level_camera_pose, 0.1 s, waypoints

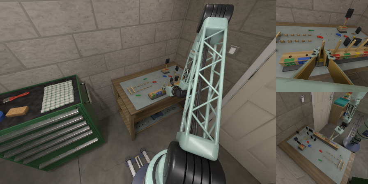R 287 766 850, -19 57 80, 97 0 24, 9. Base. Camera 860, 0 70 72, 100 0 0
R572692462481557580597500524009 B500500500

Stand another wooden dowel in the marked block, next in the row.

R572691462481557580597500524026
